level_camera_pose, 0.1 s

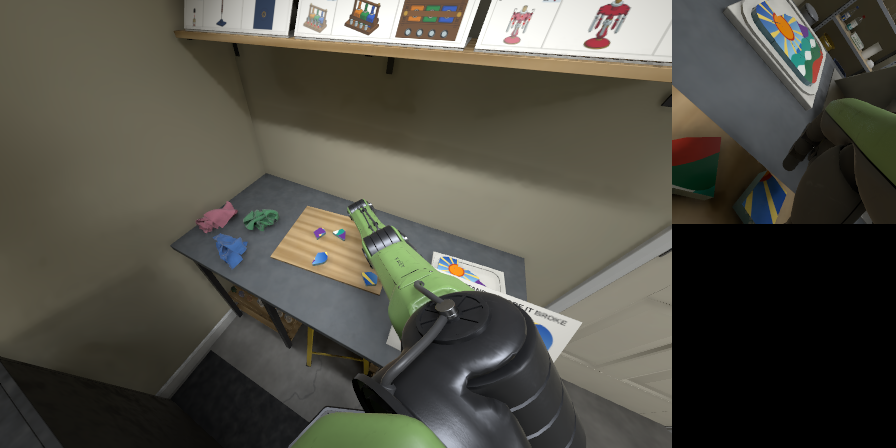R 161 718 495, -10 96 -27, 91 -2 -41, 38, tips 15 10 124, 15 83 125, 6 44 74, -10 40 66. Base. Head -40 45. Camera 764, 0 72 70, 100 0 0
R540680374490596473591498459038t500500500i500500500m500500500r500500500 B500500500 E500500

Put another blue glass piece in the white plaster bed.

R540682374488596474591500459038t500501500 E501500
